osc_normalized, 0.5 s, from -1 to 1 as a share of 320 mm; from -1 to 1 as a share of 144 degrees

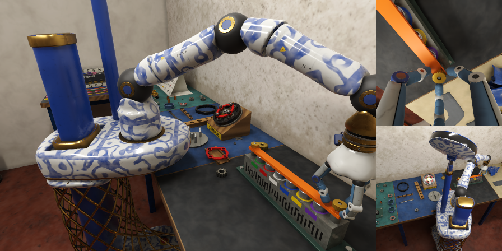R 557 -331 132, -1 0 -100, 70 -71 -1, 37, tips 0 -27 147, 22 13 146, -23 14 147. Base. Camera 225 -709 509, 0 91 -41, 100 -2 -4

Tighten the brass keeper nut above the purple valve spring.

[-0.001, -0.001, -0.001, 0.005, -0.002, 0.435, 0.47, 0.000, 0.000, 0.000, 0.004, 0.000, 0.001, 0.000, 0.000, 0.000, 0.000, 0.000, 0.000]
